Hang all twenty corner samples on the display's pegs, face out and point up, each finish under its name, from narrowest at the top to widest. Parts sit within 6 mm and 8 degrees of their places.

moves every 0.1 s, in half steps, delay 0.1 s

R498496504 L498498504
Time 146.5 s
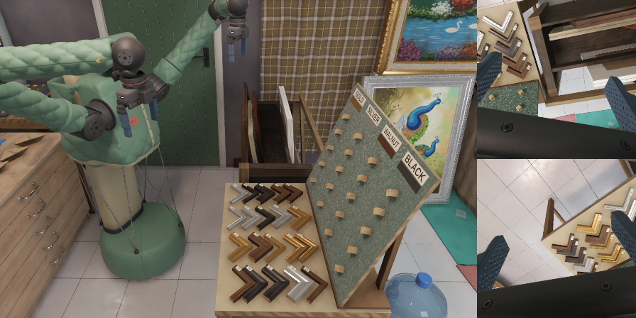C532 R429615474500600500543500590110e303574475 L501601612500600500543500590110e473570733

B500498501
B501494503
B503488506
B505481509
B506475512
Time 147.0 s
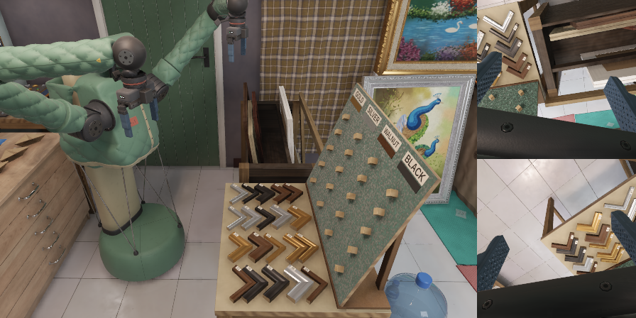C532 R431615472500600500542500591110e304574472 L500601611500600500541500591110e471570732

R498500497 B507470515
B508465517
L497496502 B510459519
B511454522
B512451524
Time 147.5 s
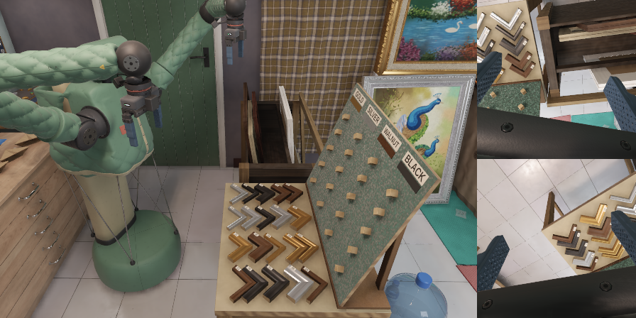C532 R437615459500600500536500593110e311574452 L498601602500600500536500593110e462570721

B513448525
B513446526
B514443528
B514441528
B515439529
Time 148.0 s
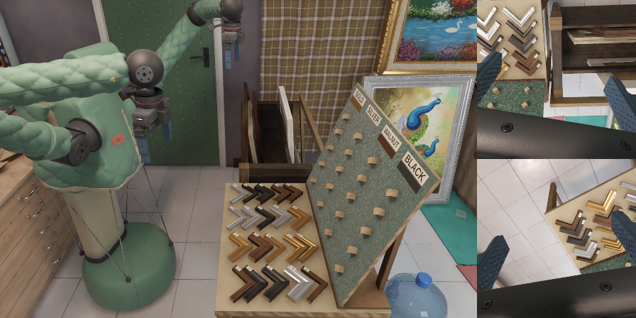C532 R451615437500600500525500597110e327574414 L495601585500600500525500597110e445570699

B515440529
B515441528
B515440529
B514443528
B513446526
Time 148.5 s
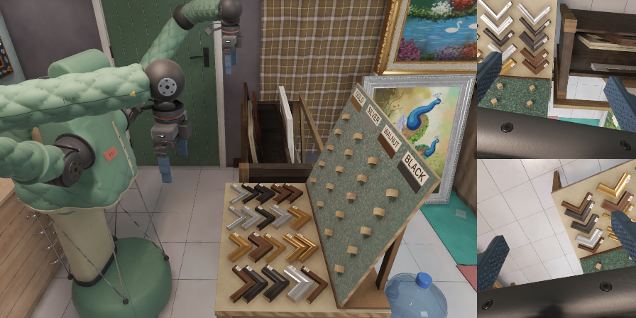C532 R467615416500600500514500599110e346573380 L495601569500600500514500599110e432570677

B512450524
B512451524
B511457521
B509461519
B508466516
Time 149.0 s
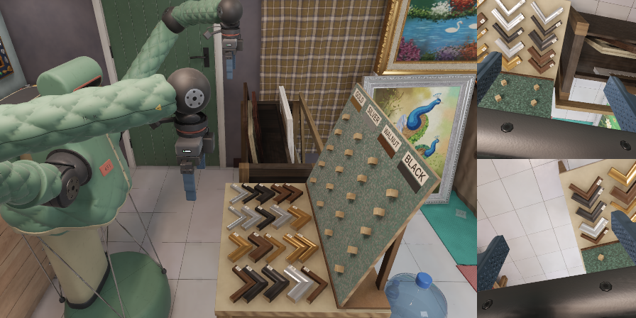C532 R481615402500600500506500600110e363573356 L495601556500600500506500600110e423570659

B507471514
B505478511
B504483508
B503489505
hold
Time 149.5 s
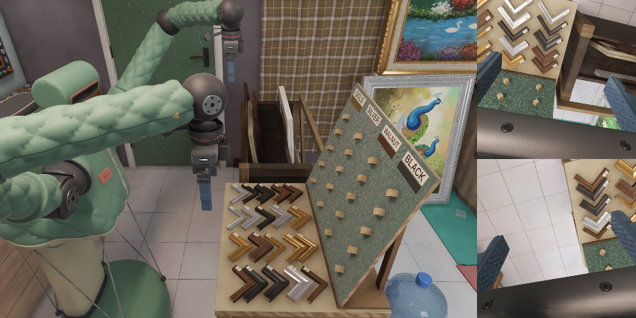C532 R487615396500600500502500600110e371573346 L496601551500600500502500600110e420570651

hold
hold
hold
hold
L499498498
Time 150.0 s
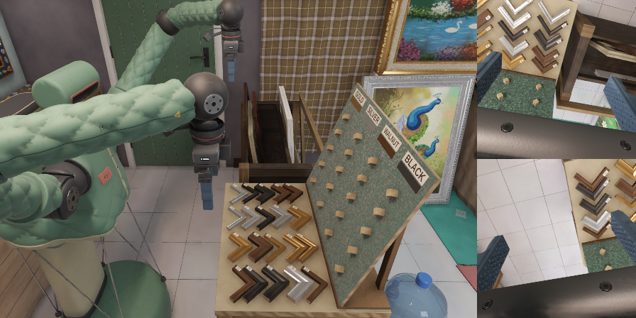C532 R487615396500600500502500600110e372574345 L496601551500600500502500600110e420570650

hold
hold
hold
R499516510500504500460 L496504521
R502540520500508500460 L495512540
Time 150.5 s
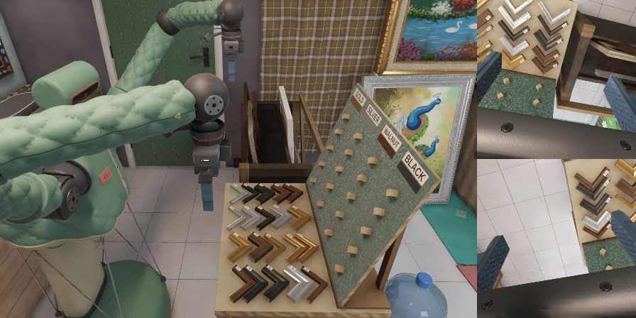C532 R487616396500600500502500600110e372574345 L496601551500600500502500600110e420570650

R505564532500514500460 L497520567e490530538
R507582540500518500500 L497526587e482540552
R508592542500520500460 L495530595e478548557
R508592542499520498463 L495530595e478548554
R507592540499520498500 L496528593e477548553
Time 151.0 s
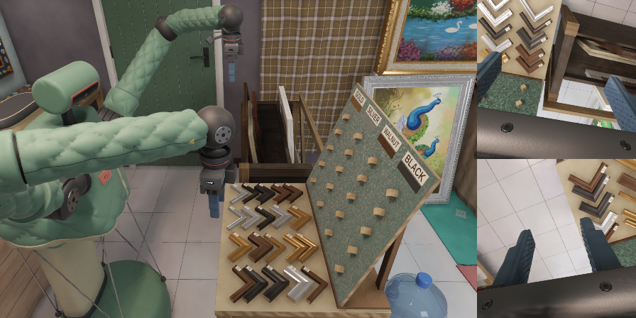C532 R490637405499600500517500598040e377573347 L495609572500600500502500600110e414579663

R508594542502520499500 L494530594e476552551
R508592542502520499500 L494530594e475554549
R508592542500520500500 L497528590e477550544
R509594543500520500500e574510515 L496522572
R508590542502518499500e575530502 L497514546
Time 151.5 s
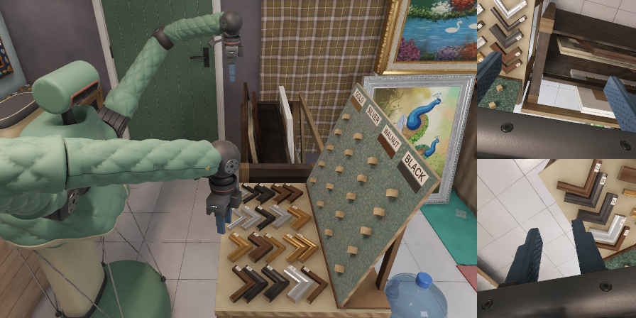C532 R493664417499600499536501593033e389571352 L495617597500600500502500600110e405594678

R508592537502518499500e577526509 L498504520
R509594539502520499500e583536507
R510594541499520498500e587540510
R510590541499520498500e585548506
R508590542502520499500e586560501
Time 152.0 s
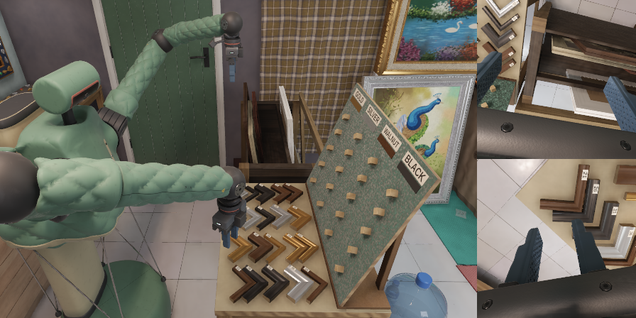C532 R496690428500600499553501585033e408579353 L495619601500600500502500600110e403597681

R508594542502520499500e587560507
R509592539502520499500e586546524
R509592539502520499500e584558521
R509592539501520497500e582556526
R507590533501518497500e578542538
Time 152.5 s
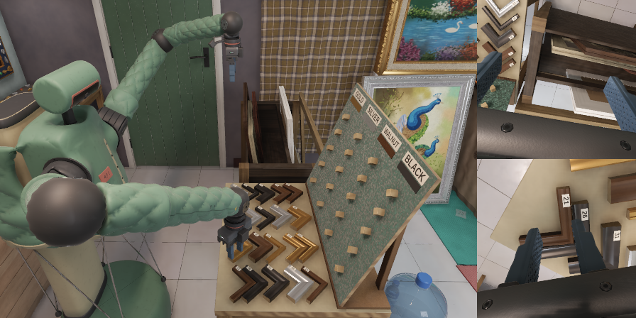C532 R499716440500600500568500573033e430593356 L495619602500600500502500600110e403597682

R504572523500514500500
R500550512500510500500
R498524504
R497504499502502499500
hold
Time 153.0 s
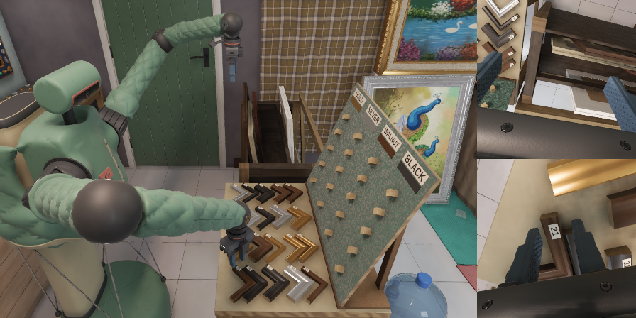C532 R500731445500600499575500566033e442599363 L495619602500600500502500600110e403597682

hold
hold
hold
L496496498
R498496497 L495494496
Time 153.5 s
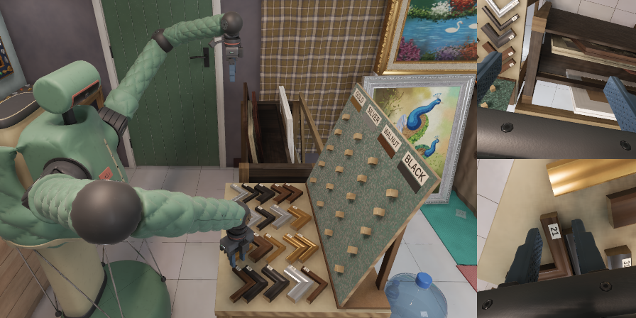C532 R500731445500600500575500566033e442599362 L495619602500600500502500600110e403597682

hold
hold
hold
R494512490
R491528480500498500500
R493538483
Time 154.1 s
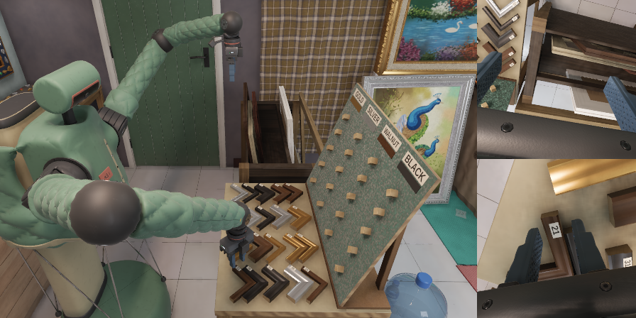C532 R499733443500600500575500566033e442600361 L495618601500600500502500600110e403597681

R497538495
R497534499
R497526499
R499516498
hold
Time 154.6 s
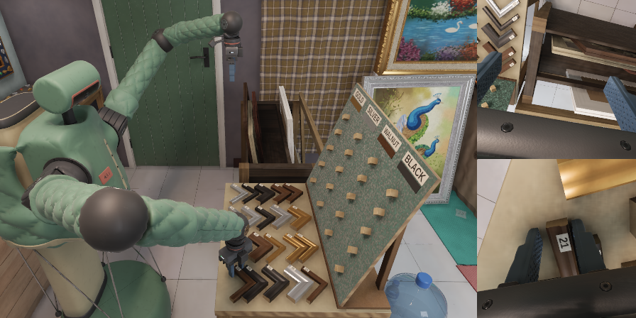C532 R499740442500600500575500566033e445603362 L494618601500600500502500600110e403597681

hold
hold
R499496498
R499476498500498500500
R497462495500486500500
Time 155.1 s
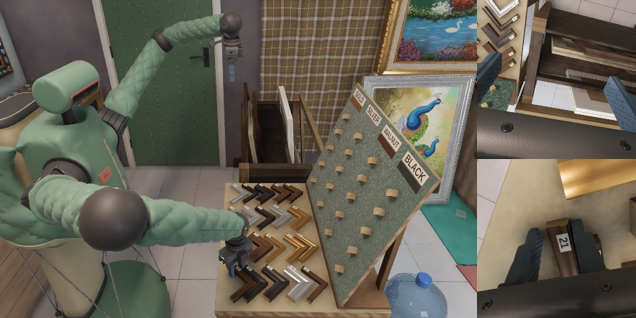C532 R499740442500600500575500566033e445603362 L495619601500600500502500600110e403597681

R496462489499474498500
R496478481499468498500
R499490478500466500500
R500496477501464502500e492524479
R500498477500464500500e492524479
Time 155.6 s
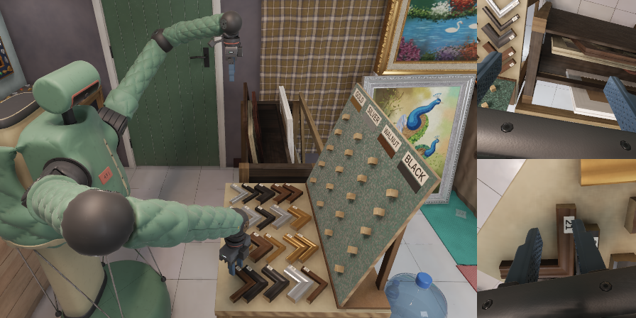C532 R499734439500600499557500582033e439602358 L494618601500600500502500600110e403597682

R499500478500464500500
R498498476500464500500
R498498476500464500500
R499498478500464500500
R499498478500464500500
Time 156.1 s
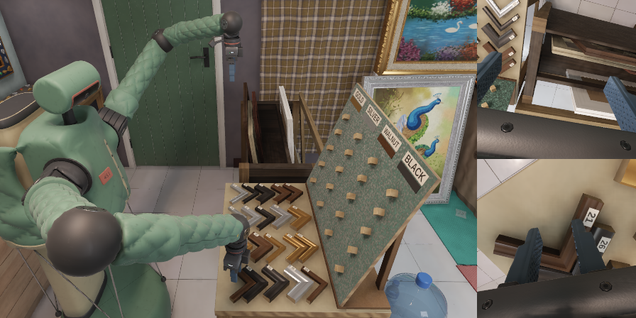C532 R499734432500600500522500597033e434607350 L495618601500600500502500600110e403597681

R500498477500464500500
R500498477500466500500
R498498476500464500500
R498498476500464500500
R499498478500464500500
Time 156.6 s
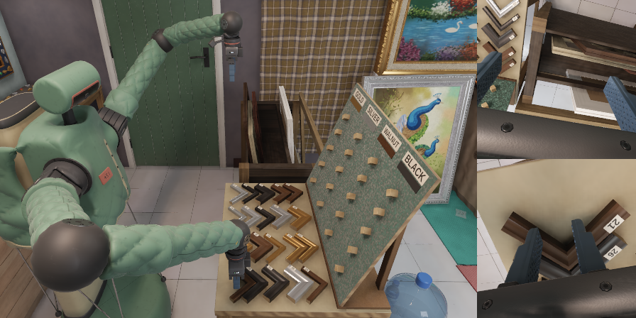C532 R499734426500600500488500599033e429609345 L495618601500600500502500600110e403597681

R499498478499464498500
R499498478499464498500
R499498478500464500500
R499496478500464500500
R499496478500464500500e493518488
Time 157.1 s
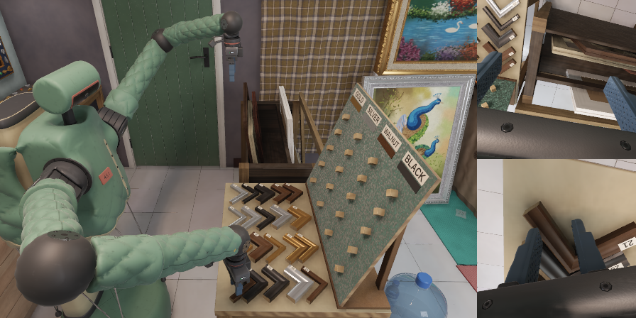C532 R499734420500600500455500589033e425612341 L495618601500600500502500600110e403597681

R499496478500466500500e497520490
R498498480500472500500
R497496488500482500500
R499496494500492500500
hold
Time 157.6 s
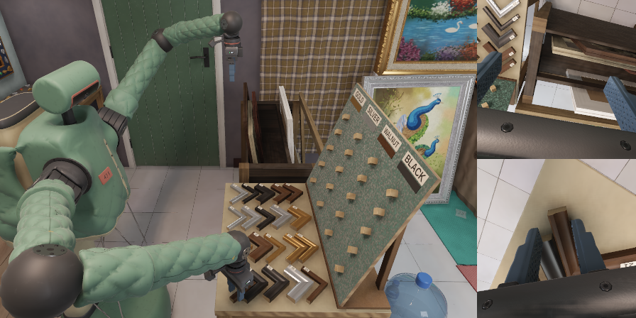C532 R499734415500600500434500575033e421615338 L495618601500600500502500600110e403597681

R498498501
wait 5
R498496501
hold
hold
R497498499
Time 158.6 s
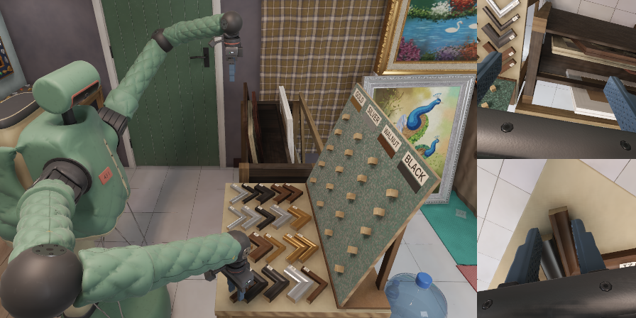C532 R499734415500600500434500575033e421615338 L495618601500600500502500600110e403597681

R494504501
R490514503498498501500
R490522503
R494526501
R497520499
hold
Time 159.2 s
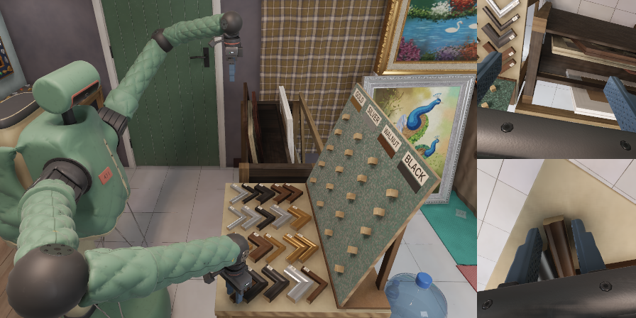C532 R498738416499600499433500574033e424616339 L495618601500600500502500600110e403597681

hold
hold
R498498501500500500467
hold
hold
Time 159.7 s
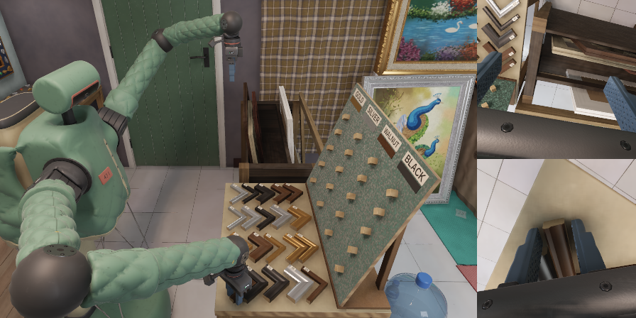C532 R498740416500600499433500574033e424616339 L495618601500600500502500600110e403597681

hold
hold
hold
R497484499501500497500
R499462498500500493500
R517440506500500484500
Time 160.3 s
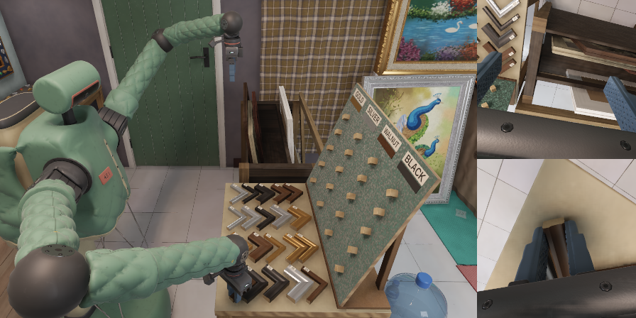C532 R498738416501600499433501574020e424616339 L495618601500600500502500600110e403597681

R549426520500498472500
R574424531500498468500e513476518
R586428536500498468500e527478526
R592430539500498465500e532474532
R592430539499500463500e534474535
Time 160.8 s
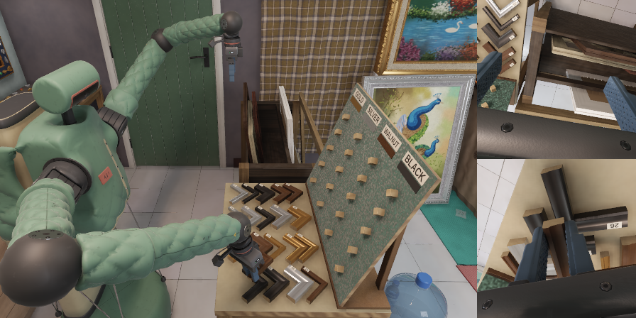C532 R516719423527596499435519573020e422609341 L495618601500600500502500600110e403597681

R588432539500500465500e537480536
R588432539500498465500e537482536
R590428540499498463500e540484537
R589430538499498463500e543490538
R592428539499498463500e544496537
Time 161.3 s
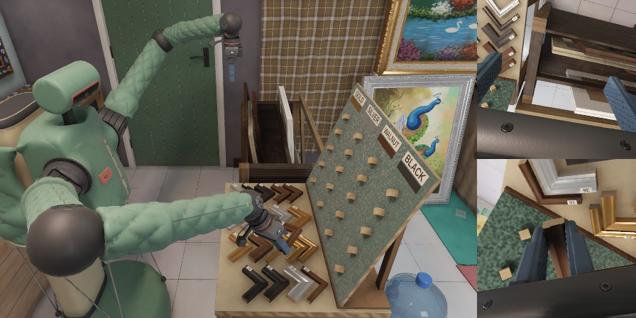C532 R541700434557582499444539573020e429602349 L495618601500600500502500600110e403597681

R589428538500498465500
R587428538500500465500
R587424538499500463500
R584426537499498463500
R585426539499498463500
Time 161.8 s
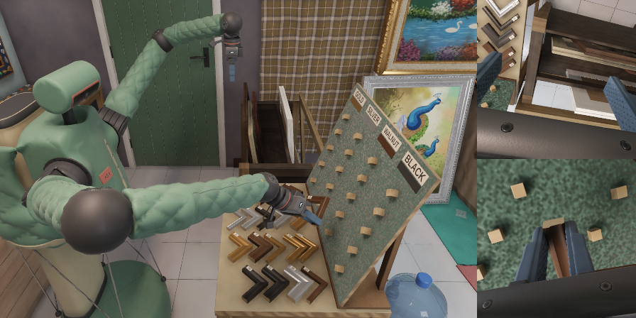C532 R566681444580560499458556572020e439600359 L495618601500600500502500600110e403597681

R588424537499500463500e555524540
R587426535498500464500e556530541
R577436529500500468500
R558454520499500475500
R537470511500500484500
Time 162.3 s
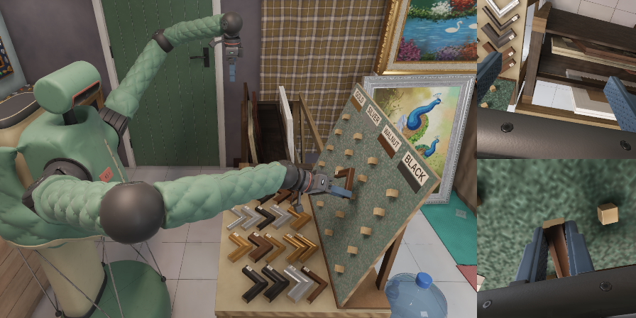C532 R589663454594533499477567571020e451604368 L495619601500600500502500600110e403597681

R513486502500500493500
hold
hold
hold
hold
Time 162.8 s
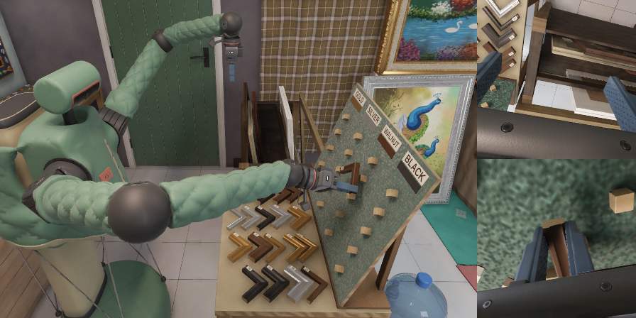C532 R592661456596529499480568571020e453606370 L495618601500600500502500600110e403597681

hold
R498498497
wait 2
R498496497
hold
R501498497
R518504494
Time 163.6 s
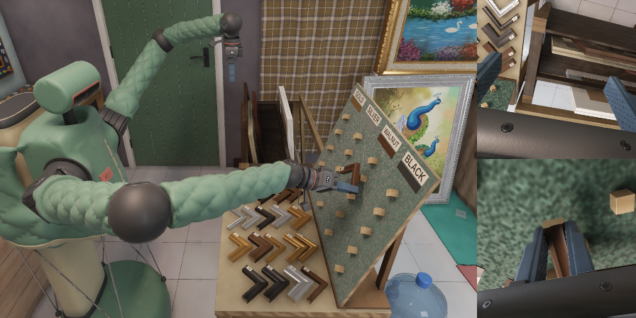C532 R592661455596529499480568571020e453606370 L495618601500600500502500600110e403597681

R534510492499502503500
R538510494
R531508498
R517510497
R503508498
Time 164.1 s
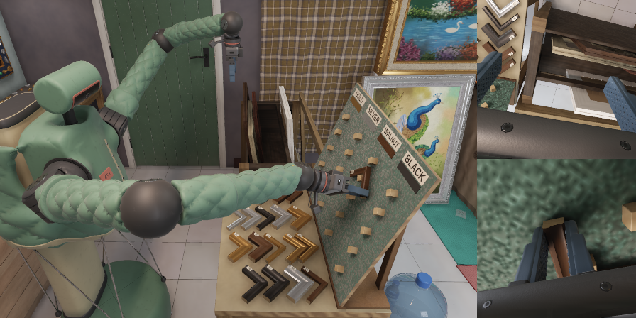C532 R601665454595530498480568570020e458608374 L495619601500600500502500600110e403597681

hold
R496498498
hold
hold
R499498498500500500518
hold
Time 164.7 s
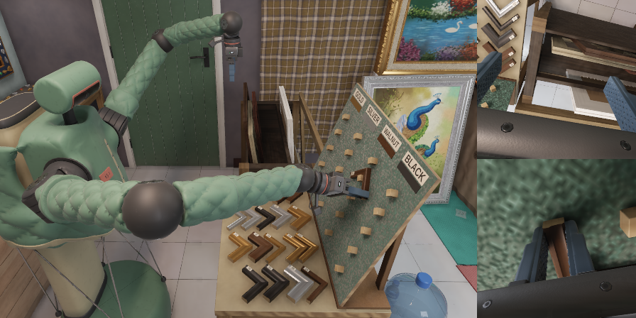C532 R601665454595530498480568571020e458608374 L495618601500600500502500600110e403597681

hold
hold
R494496497
R476490498504500502500
R452488498508502507500
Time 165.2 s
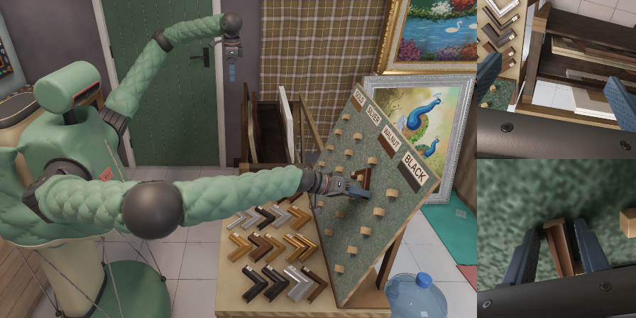C532 R600665454595530498480568571038e458608374 L495618601500600500502500600110e403597681

R437500495515506514500
R435518492524510521500e485504479
R439532491527512523500
R442542488527514523500
R445544488526514524500
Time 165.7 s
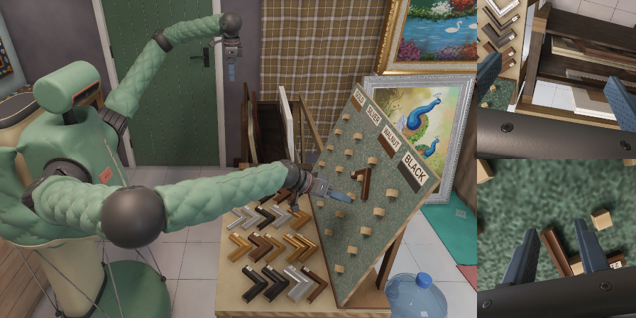C532 R584669453589545498477549584038e451606367 L495618601500600500502500600110e403597681

R440546489526516524500
R441544490526516524500
R443544489526518524500
R443546489523518524500e497524483
R445544488521520525500e499520487
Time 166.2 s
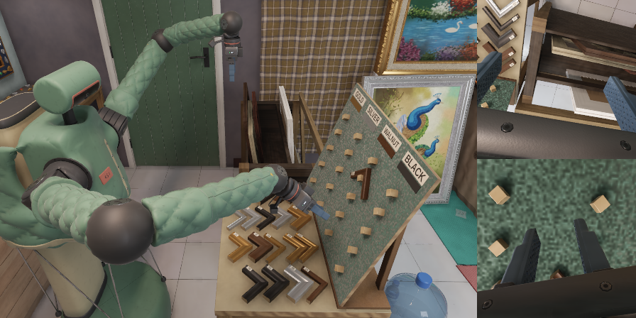C532 R567684450575566499484520597038e446610359 L495618601500600500502500600110e403597681

R442544488521520525500e497494499
R441542490521522525500e496484505
R441542490519524524500
R440542489519524524500
R442542488519524524500
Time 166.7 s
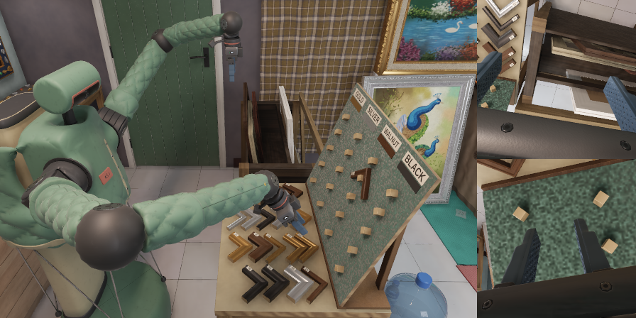C532 R553695448560580498501501600038e443609357 L495618601500600500502500600110e403597682

R439544487517524525500
R440542489514526524500e503494505
R440540489514526524500e503486510
R439538491512526525500e504500502
R438540490511528523500
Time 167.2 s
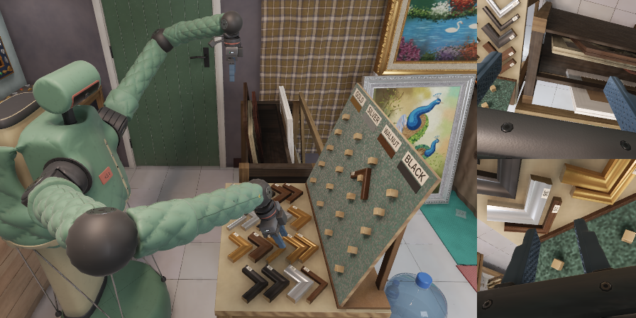C532 R536708445538593499529489595038e440609354 L495618601500600500502500600110e403597682

R440542489510528524500
R439542487510528524500
R440540489507530524500
R438538490505530525500
R439540491505528525500e511498512
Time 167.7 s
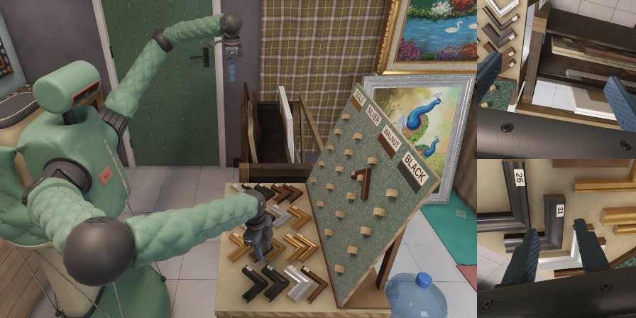C532 R521719443518598499554491584038e440612352 L495618601500600500502500600110e403597682

R444540491504528523500e514492515
R457532493502524520500e516504512
R469524495502516515500e516512507
R484512496500508507500
hold
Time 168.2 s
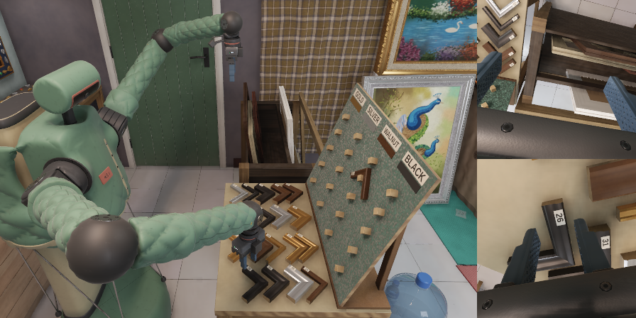C532 R510728441500600500571500570038e441612353 L495618601500600500502500600110e403597682

R499498498500500500500
hold
R499502498
R498528501
R500556500
R499554498
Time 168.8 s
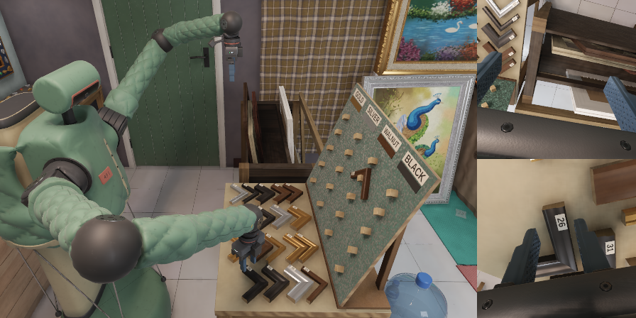C532 R509733441500600500571500570038e442613354 L495618601500600500502500600110e403597682

R499534498
R497512499502502499500
hold
hold
hold
